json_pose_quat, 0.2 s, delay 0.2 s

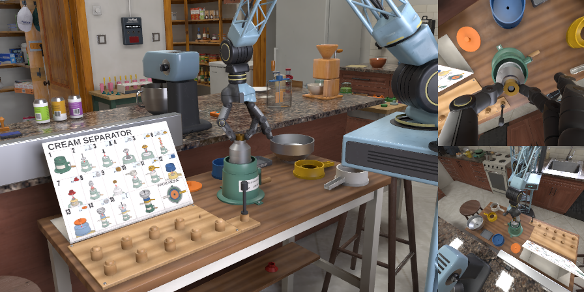R 605 102 217, -1 -4 -100, -65 -76 4, 28, tips 0 -27 175, 30 95 177, 0 25 178, -30 95 176. Base. Camera -263 1158 573, 65 -71 -28, -74 -67 -3
{"arm": {"position": [0.605, 0.102, 0.217], "rotation": [0.021, 0.938, -0.345, 0.004], "gripper": 0.028, "thumb": [0.000, -0.027, 0.175], "index": [0.030, 0.095, 0.177], "middle": [0.000, 0.025, 0.178], "ring": [-0.030, 0.095, 0.176]}, "base": [0.000, 0.000, 0.000]}

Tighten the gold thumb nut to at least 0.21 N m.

{"arm": {"position": [0.606, 0.101, 0.216], "rotation": [0.020, 0.938, -0.345, 0.004], "gripper": 0.052, "thumb": [0.000, -0.042, 0.176], "index": [0.030, 0.112, 0.168], "middle": [0.000, 0.038, 0.178], "ring": [-0.030, 0.114, 0.165]}}
